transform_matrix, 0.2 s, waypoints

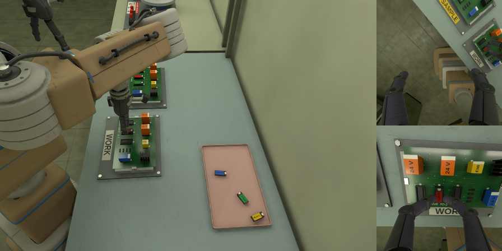R 323 -113 53, -1 -1 -100, -77 -64 2, 13, tips 0 -15 147, 0 15 147. L 310 149 274, 0 0 -100, 0 -100 0, 126, tips 0 75 146, 0 -74 147. Base. Camera -62 -591 724, 57 34 -74, 56 -83 5
right matrix: 0.636 -0.772 -0.013 0.323 -0.772 -0.636 -0.012 -0.113 0.001 0.017 -1.000 0.053; gripper: 0.013; thumb: 0.000 -0.015 0.147; index: 0.000 0.015 0.147
left matrix: 1.000 0.000 -0.001 0.310 0.000 -1.000 -0.001 0.149 -0.001 0.001 -1.000 0.274; gripper: 0.126; thumb: 0.000 0.075 0.146; index: 0.000 -0.074 0.147
base: 0.000 0.000 0.000

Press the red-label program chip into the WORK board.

right matrix: 0.636 -0.772 -0.014 0.323 -0.772 -0.636 -0.012 -0.112 0.001 0.018 -1.000 0.053; gripper: 0.003; thumb: 0.000 -0.009 0.146; index: 0.000 0.010 0.147
left matrix: 1.000 0.000 -0.001 0.310 0.000 -1.000 0.000 0.149 -0.001 0.000 -1.000 0.274
